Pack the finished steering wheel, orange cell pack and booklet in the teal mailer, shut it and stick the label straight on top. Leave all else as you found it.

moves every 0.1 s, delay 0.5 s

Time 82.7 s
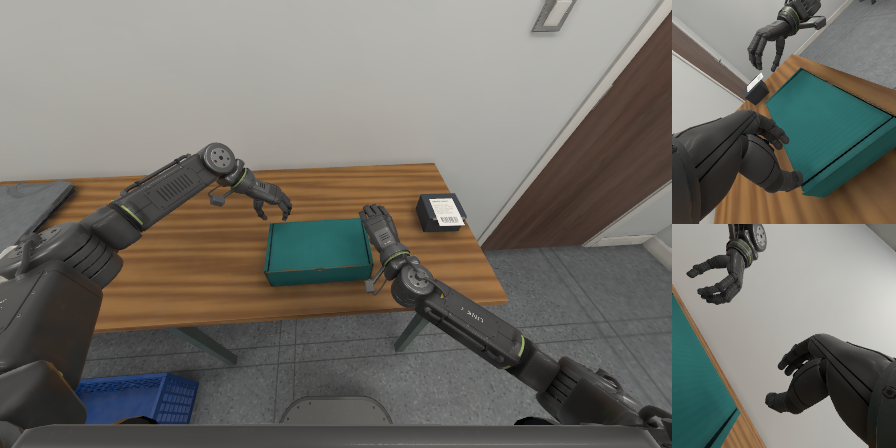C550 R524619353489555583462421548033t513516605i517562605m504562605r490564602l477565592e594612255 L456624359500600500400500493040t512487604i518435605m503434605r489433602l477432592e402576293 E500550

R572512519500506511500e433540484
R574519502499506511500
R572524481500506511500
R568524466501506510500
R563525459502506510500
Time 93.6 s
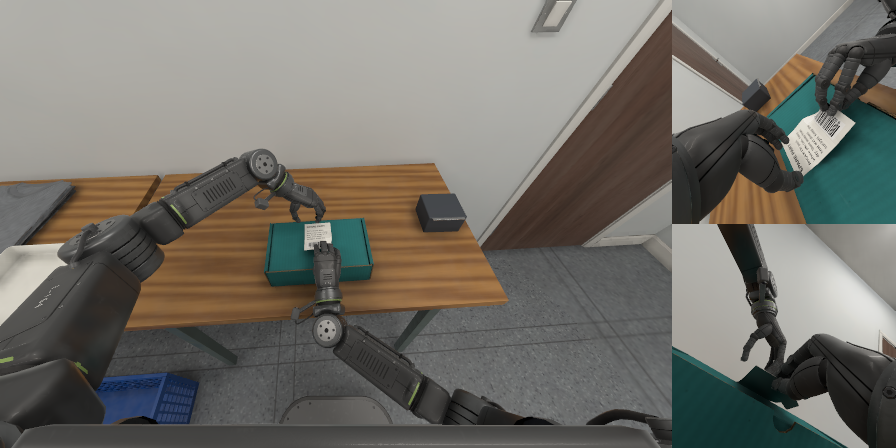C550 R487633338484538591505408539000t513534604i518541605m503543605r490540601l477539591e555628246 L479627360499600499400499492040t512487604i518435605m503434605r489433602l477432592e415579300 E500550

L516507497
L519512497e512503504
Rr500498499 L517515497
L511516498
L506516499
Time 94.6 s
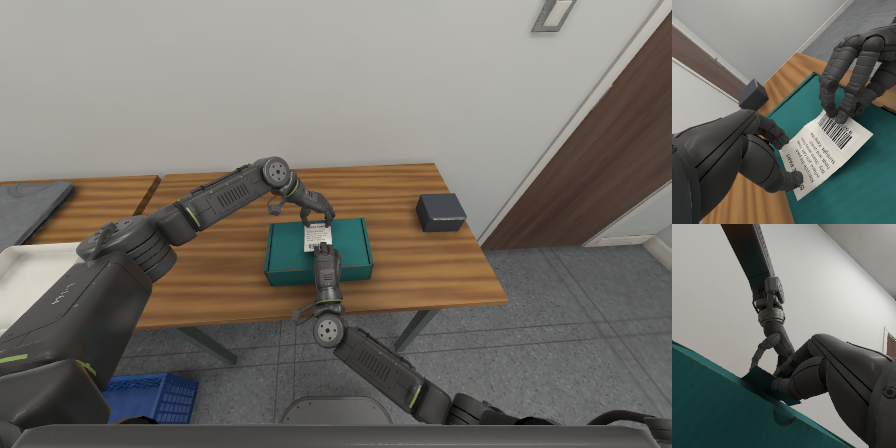C550 R487633338484540590505409541000t513534604i518541605m503543605r490541601l477539591e555628245 L485633359500600499400500492040t512487604i518435605m503434605r489433602l477432592e419581301 E500550

Rt503517492r501497499
hold
hold
Rt501509497i499495498m500497499r500499499 L500503498t500500501m500499501
Rt500501500i500501500m500501500r499500500
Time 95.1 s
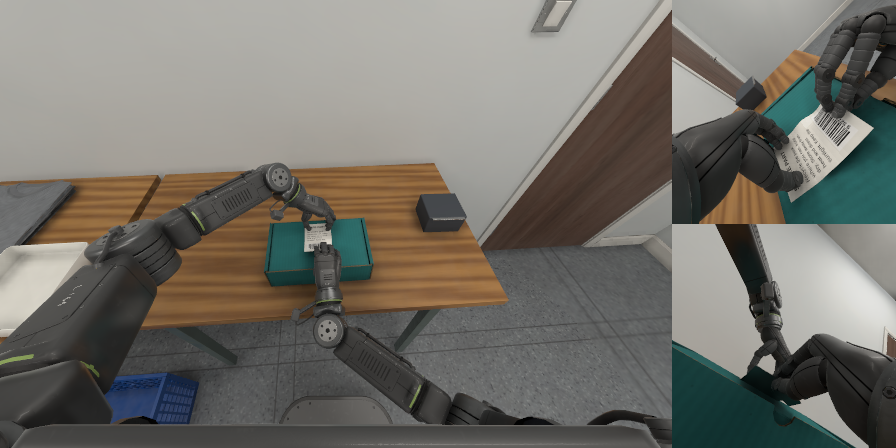C550 R487633338484540590505409541000t513534604i518541605m503543605r490541601l477539591e555628245 L486636360500600500400500492039t512487604i518435605m504435605r489433602l477432592e420582301 E500550

Rt500499500r500501500l500501500 Lm500498501
Rt500499500i500502501m500502500r500502500l500502500 L500504499500500500500
Rt500499500i500503501m500503500r500503500l500503500
R500499499t500498499i500505501m500504500r500504500l499504500 Lt501501500
R500498499t500492499i500513500m500508500r500508500l499513501e502499504
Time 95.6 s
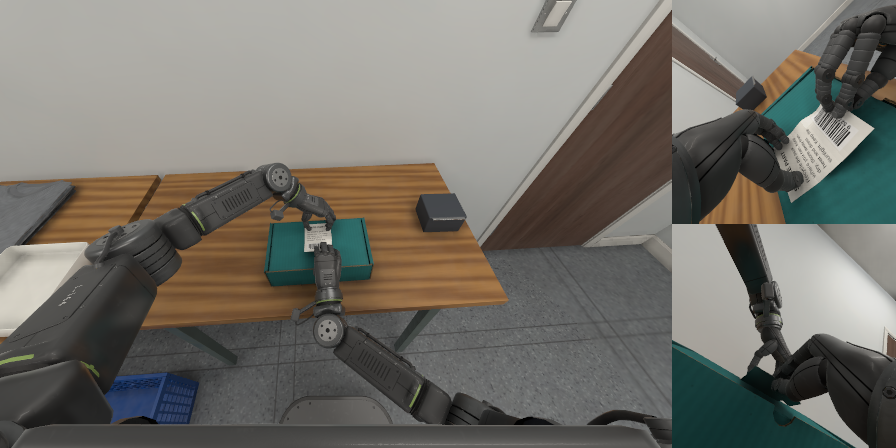C550 R487633338484540590505409541000t513533605i518541605m503543605r490540601l477539591e555628246 L486636360500600500400500492039t512487605i518435605m503435605r489433602l477432592e420582301 E500550

R500497499t500488499i500514501m500509500r500512501e502499503
R501497498t500489499i500513500 Lt500501500m499497501
R501497496t500492499i500504499l501506500
R501497492t500496500
R501496487r500501500
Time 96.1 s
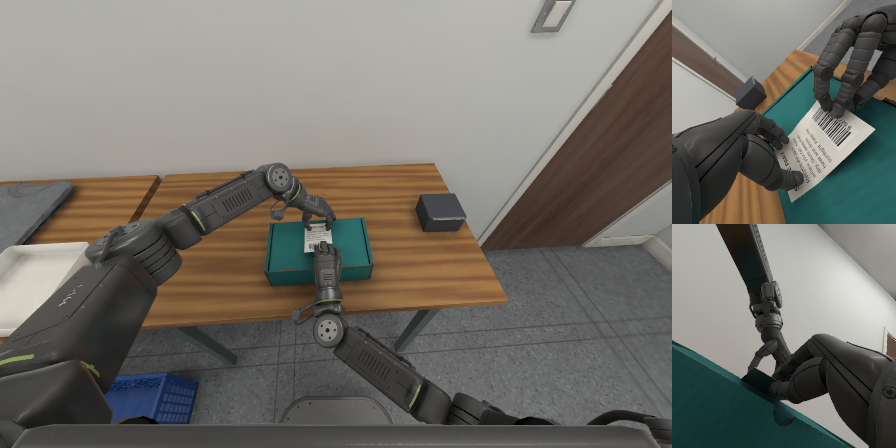C550 R487633338484540590505409541006t513528604i518546606m503548605r490545601l476546591e555628246 L486636360500600500400500492039t513487605i518435605m504435605r489433602l477432592e420582301 E500550

R501495480t501500500 Lm499497502
R504494474t501502500 Lt498500500
R511493471t501503500 Lm500497502
R521491471t501503500 L499503499
R534488473499498499500t500503500 L500498499t498500500m500497501
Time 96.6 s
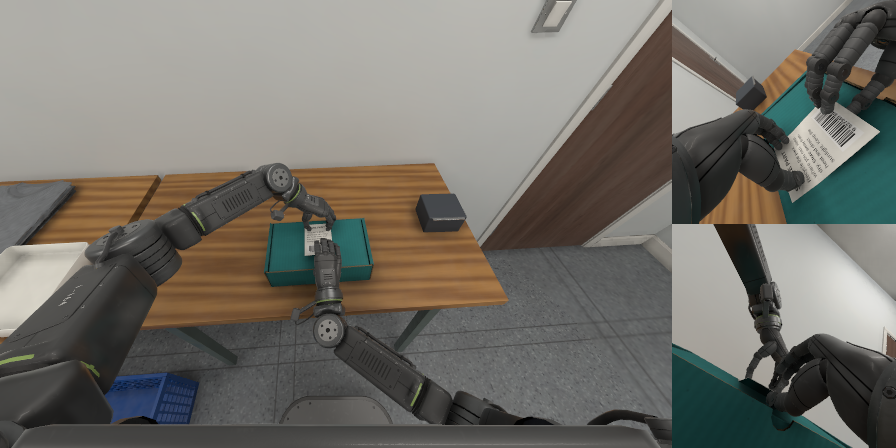C550 R487632337484540590505409541026t512517604i518555605m503555605r490555602l477557592e555628245 L486636360500600500400500492040t514487605i518435605m503435605r489433602l477432592e420582301 E500550

R545486477497496498500t499503500e550491477 L498493497
R550485487494492496500t499503500e559486483 L488493488
R550485496491489494500t499503500e563481492 L479495479t501500500m500500499
R548485504489485492500 L479502479m500502499
R546485508488483491500 L486509486
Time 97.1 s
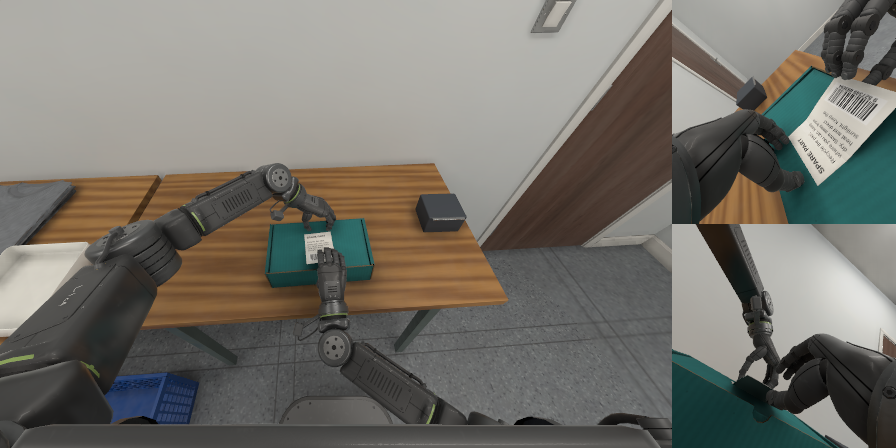C550 R493629328484540590505409542023t513520604i518555605m503555605r490555602l477557592e562628237 L486636360501600500400501492041t512487605i518435605m503434606r489433602l477432592e420582301 E500550

R546484510487483491500 L494509494
R547484512487483491500 Lm500501500
R547485512487483491500 L499498499
R546486512487483491500 L501493497
R541487511488485491500 L512493490t500499500
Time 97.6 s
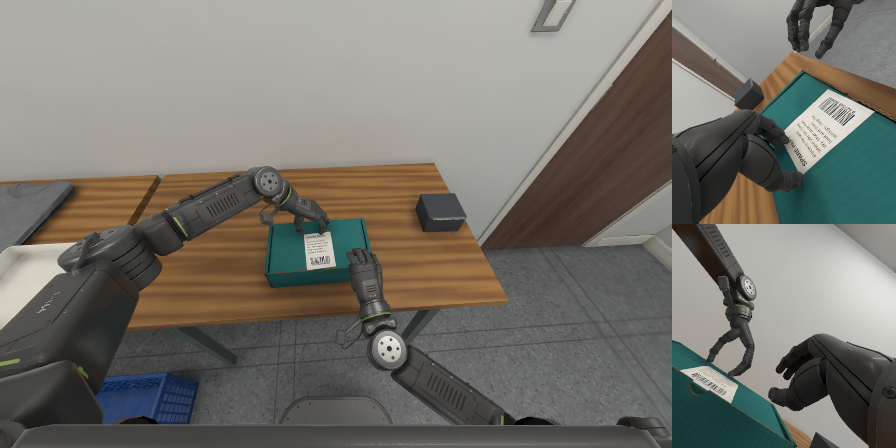C550 R511624326475553581490415552019t512523604i518555605m503555605r490555602l477557592e587620234 L480635354500600500400500492041t513487605i518435605m503433606r489433602l477432592e412582297 E500550

R535489509489488493500 L523495483
R524492505493492495500 L523502483
L516509488
L507509494
R501499500
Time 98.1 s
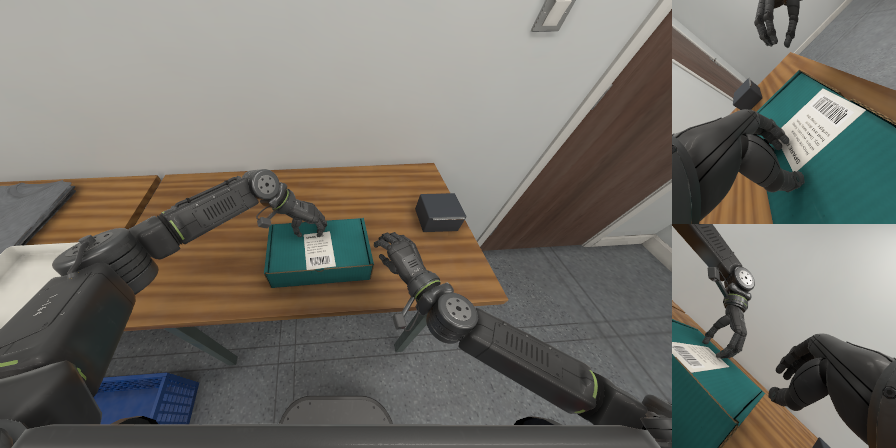C550 R528620330465569564467428561019t512523604i518555605m503555605r490555602l477557592e612598244 L480635353500600500400500492041t513488605i518435605m503434605r489433602l477432592e411582296 E500550

L500499498
L497494496
L488493483m501498501e481494492
L479495470
R499499498500500500500 L479503470
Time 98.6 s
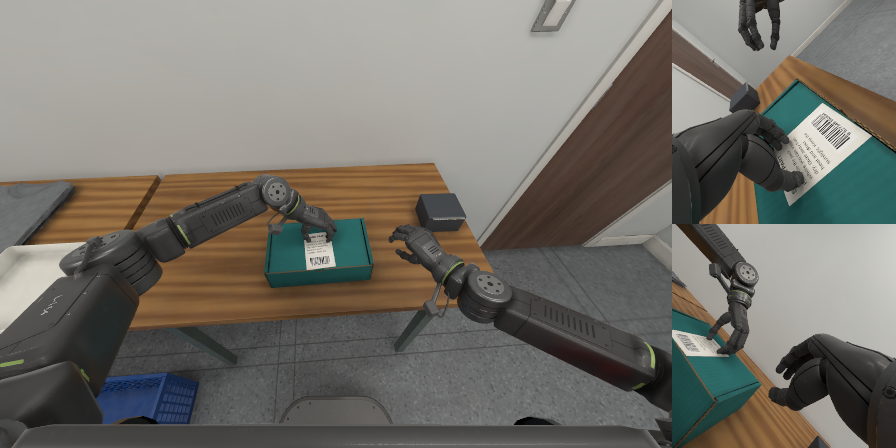C550 R534618331464574557460433562019t512523604i518555605m503555605r490555602l477557592e618587247 L486636350500600500400500492040t513487605i518435605m503436605r489433602l477432592e413584297 E500550

L485510478m500500499
L493510490
L498506497
L499499498m500501501
L501494498
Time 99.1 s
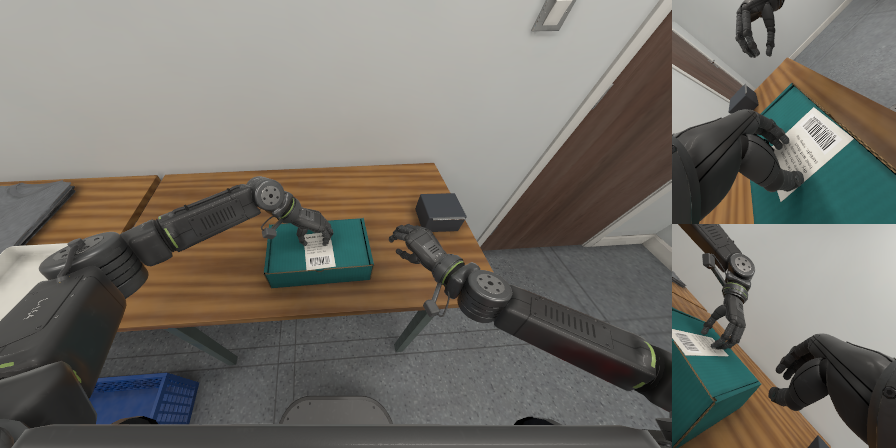C550 R534618331464574557460433563019t512523604i518555605m503555605r490555602l477557592e618587247 L482635343500600500400500492040t513487605i518435605m504434606r489433602l477432592e405582293 E500550

L512493494
L523495491
L523502491
L516508494
L506509497
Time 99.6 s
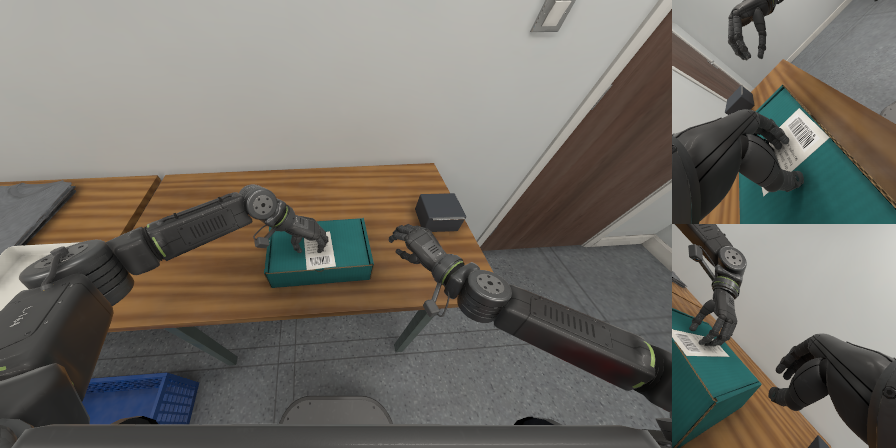C550 R534618331464574556460433563019t512523604i518555605m503555605r490555602l477557592e618587247 L480636341500600500400500492040t513487605i517434605m503434605r489433602l477432592e403583291 E500550

hold
Lm500498500
hold
Lm500497501
hold
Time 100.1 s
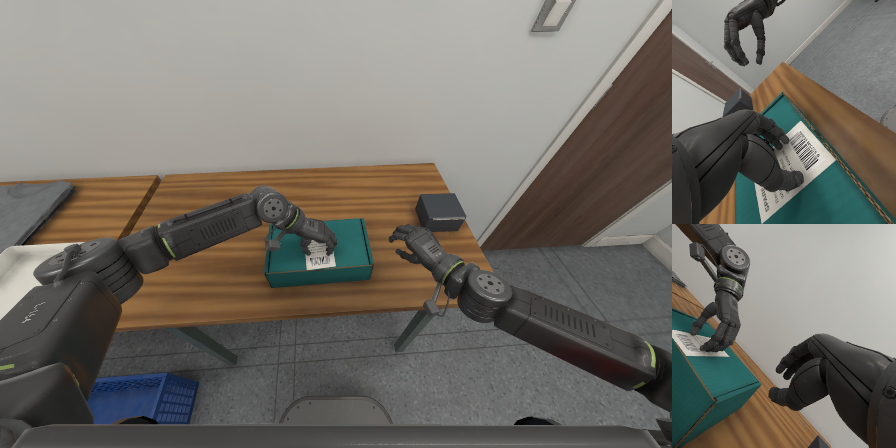C550 R534618331464574556460433563019t512523604i518555605m503555605r490555602l477557592e618587247 L487636339500600500400500492039t513487605i517434605m503436605r489433602l477432592e407584293 E500550

L499505499
Lm500497501
R499499500
R498499500 Lm500496501
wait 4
L499499499m500495502
L498492499500499500500
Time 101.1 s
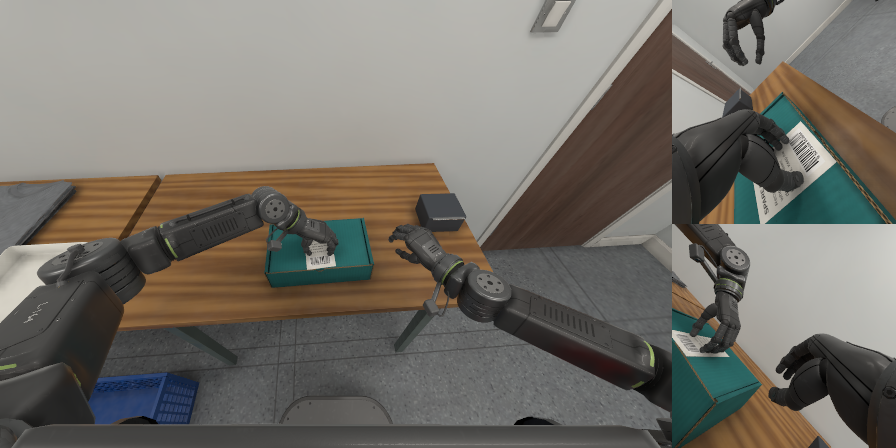C550 R534618332464574556460433563019t512523604i518555605m503555605r490555602l477557592e618588248 L487636339500600500400500492040t512487604i517434605m503436605r489433602l477432592e407584294 E500550

L491482498501498500500i501500501
L481474497503495500500
L466470495505492499500i500501500m500502499
L454471494506489499500i499500499m500503499e458480474
L445473494507487499500m500503499e454478467
R499500499 L442474494507487499500
L441475494507486500500
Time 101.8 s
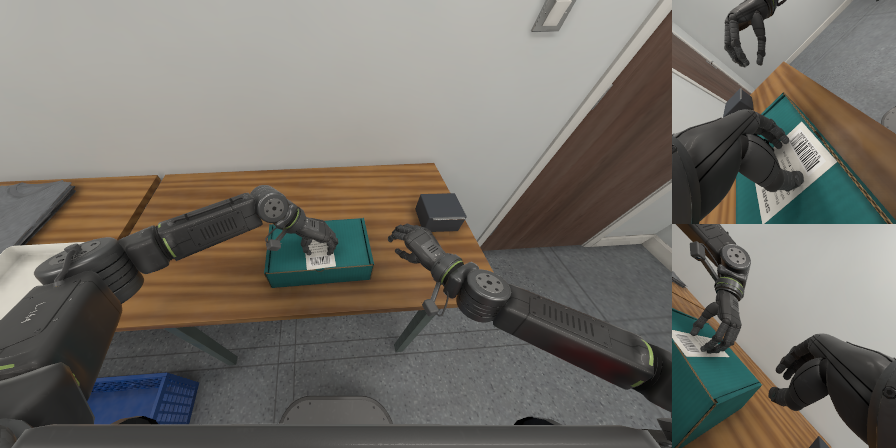C550 R534618331464574556460433563019t512523604i518555605m503555605r490555602l477557592e618587247 L486634339500600501400500491042t513487605i518434606m503431607r489433602l477432592e404582292 E500550

L443476494507486500500
L449479494507488500500
L457482495506490500500
L472488496
L485493497502496500500
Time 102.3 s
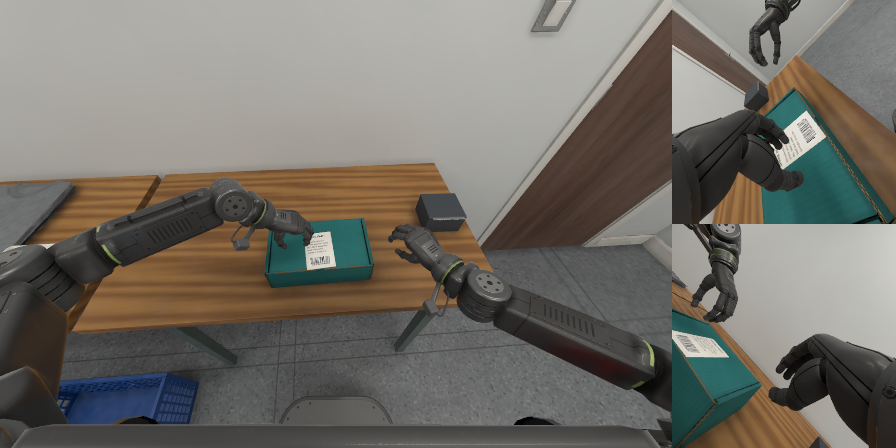C550 R534618331464574556460433563019t512523604i518555605m503555605r490555602l477557592e618587248 L468623337500600509403503476040t513487605i517434605m503434605r489433602l477432592e387574280 E500550

L494497498
hold
hold
hold
L512504498498503500500
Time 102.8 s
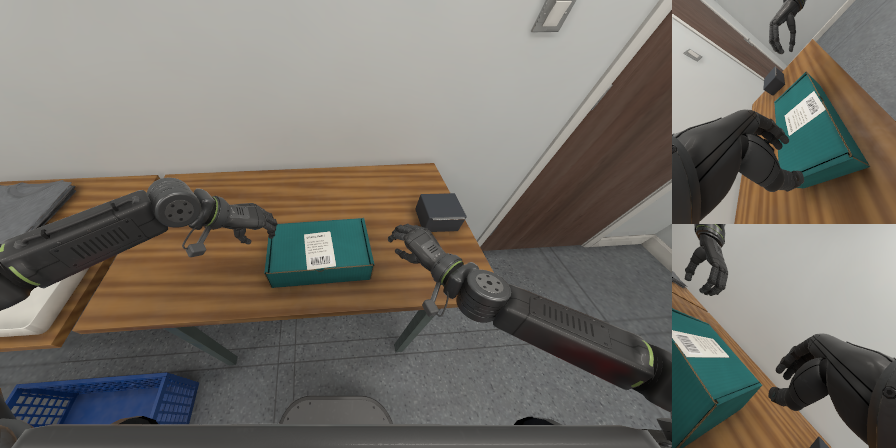C550 R534618332464574556460433563019t512523604i518555605m503555605r490555602l477557592e618588248 L451616336499598517407505463040t513487605i517434605m503434605r489433602l477432592e378568268 E500550

L526510496496506500500
L544516494494511500500
L556521492492513501500
L564524491491515501500e538522543
L567525490491516501500e543521544
L565527490492516501500
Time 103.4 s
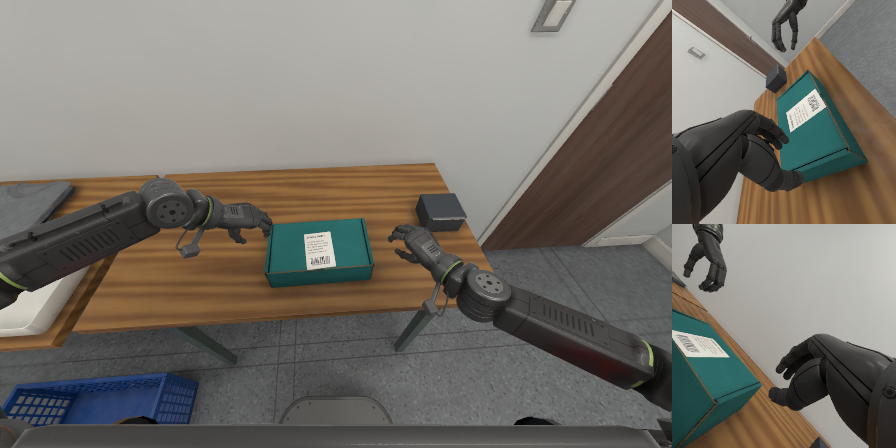C550 R534618331464574556460433563019t512523604i518555605m503555605r490555602l477557592e618588248 L451616336499599517407505463040t513487605i517434605m503434605r489433602l477432592e379569269 E500550

L560528491493514500500
L545529493495510500500
L529530496
L515525498
L506520498
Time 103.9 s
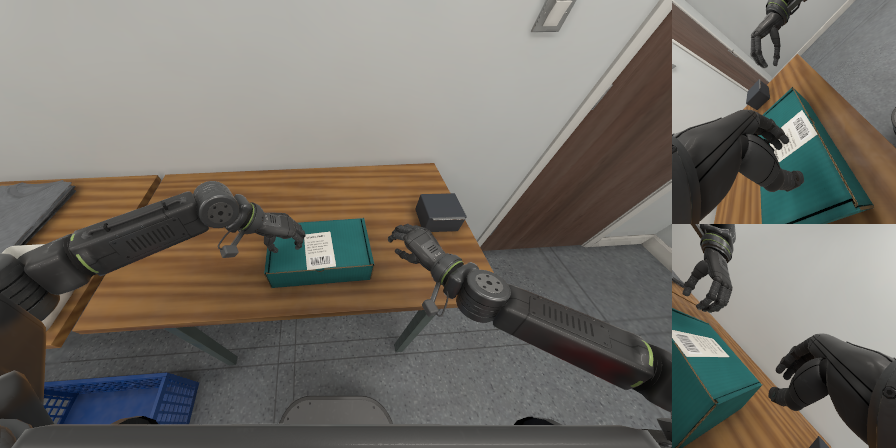C550 R534618331464574556460433563019t512523604i518555605m503555605r490555602l477557592e618588248 L473625333500600506402501480040t513487605i517434605m503434605r489433602l477432592e393578285 E500550

hold
L500506499
hold
hold
hold
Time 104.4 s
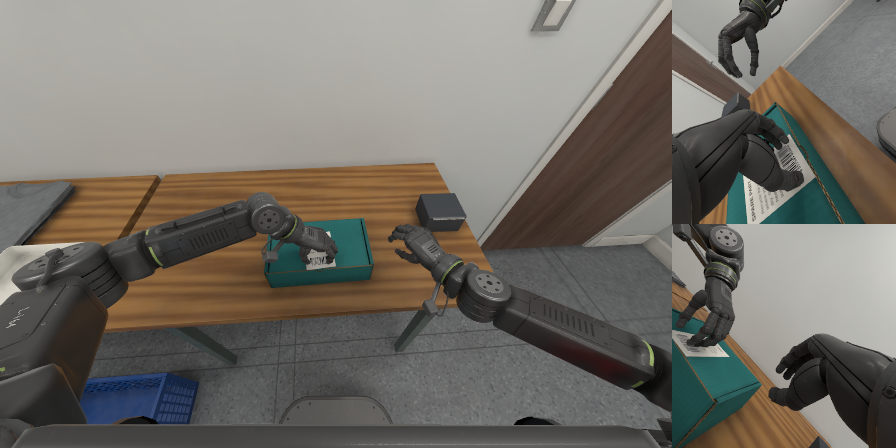C550 R534618331464574556460433563019t512523604i518555605m503555605r490555602l477557592e618587247 L488636331500600500400500491040t513487605i517434605m503434605r489433602l477432592e403584290 E500550

L498498499
L496492499m500498501
L485491501i501500501
L476493503
L476501503
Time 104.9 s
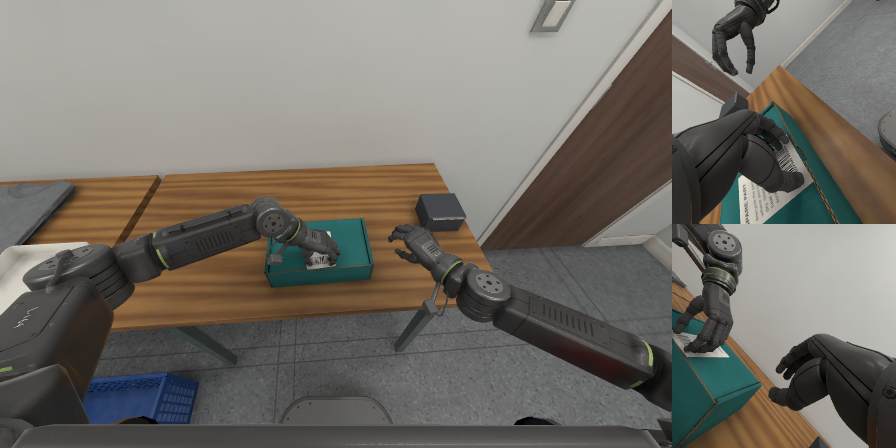C550 R534618332464574556460433563019t512523604i518555605m503555605r490555602l477557592e618588248 L488637331500600500400500491040t513488604i517434605m503436605r489433602l477432592e404584291 E500550

L484509501
L493510500m500501500
hold
Li499500499
hold
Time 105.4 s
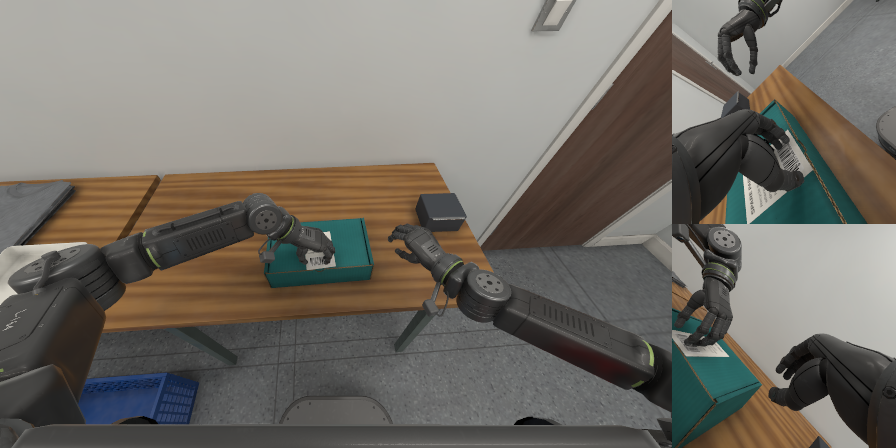C550 R534618331464574556460433563019t512523604i518555605m503555605r490555602l477557592e618587248 L483635332500600500400500491040t513487605i518434606m503434606r489433602l477432592e400583289 E500550

hold
hold
L498496499
L496488499
L486477500501497500500
L473468500504493500500
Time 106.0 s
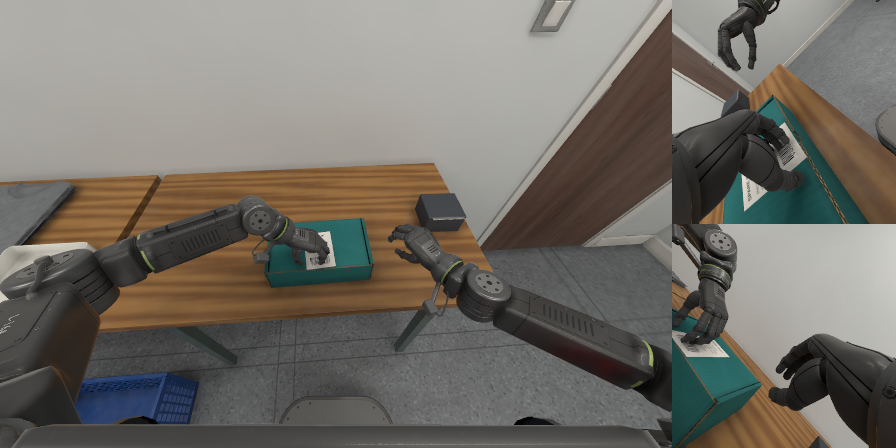C550 R534618332464574556460433563019t512523604i518555605m503555605r490555602l477557592e618588248 L482637332501600501400501491040t513487605i517434605m503434605r489433602l477432592e400584288 E500550

L457464500506488500500e464475476
L445464500508485500500e457471466
L437465501509483499500
L435467501509483499500
L441471501509485500500
L451475501507487500500
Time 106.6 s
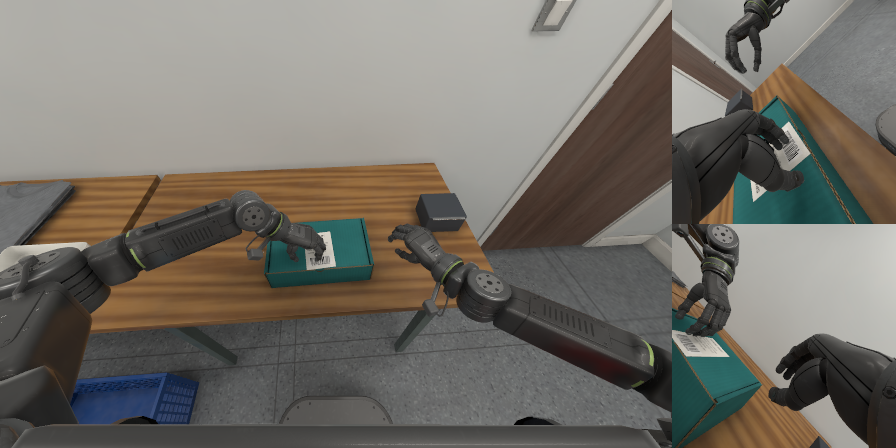C550 R534618331464574556460433563019t512523604i518555605m503555605r490555602l477557592e618587247 L477630332500600502401500487040t513487605i517434605m503435605r489433602l477432592e393579284 E500550

L468484500505491500500
L482491500
hold
hold
hold
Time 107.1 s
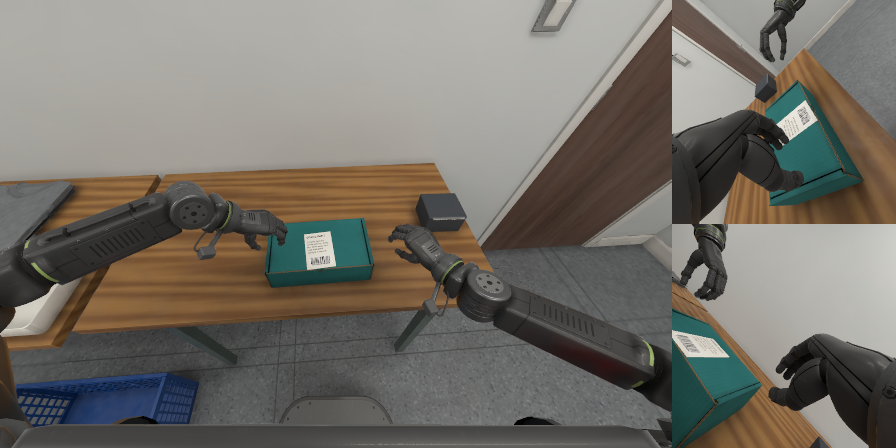C550 R534618331464574556460433563019t512523604i518555605m503555605r490555602l477557592e618587248 L454617334499599514406504466040t513487605i517434605m503435605r489433602l477432592e379568268 E500550

hold
hold
hold
hold
hold
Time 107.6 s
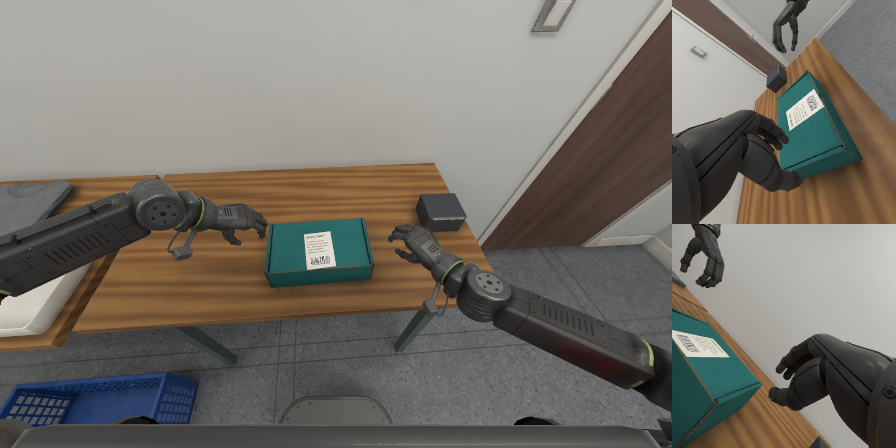C550 R534618331464574556460433563019t512523604i518555605m503555605r490555602l477557592e618587248 L447614334498598517408505461040t513487605i517434605m503435605r489433602l477432592e376566265 E500550

hold
hold
hold
hold
hold
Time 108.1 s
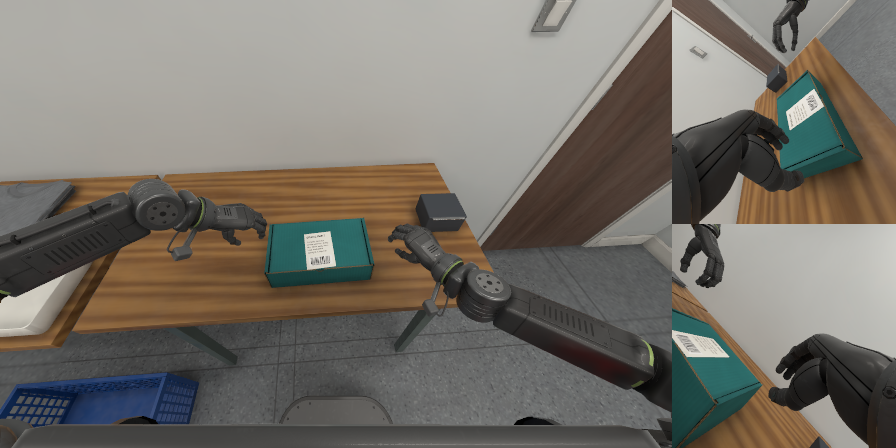C550 R534618331464574556460433563019t512523604i518555605m503555605r490555602l477557592e618587248 L447614334498598517408505461040t513487605i517434605m503435605r489433602l477432592e376566265 E500550

hold
hold
hold
hold
hold
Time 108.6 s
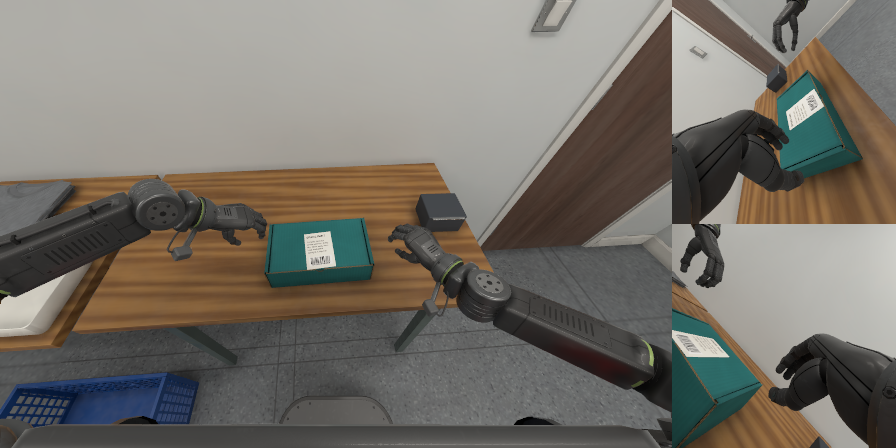C550 R534618331464574556460433563019t512523604i518555605m503555605r490555602l477557592e618587248 L447614334498598517408505461040t513487605i517434605m503435605r489433602l477432592e376566265 E500550

done
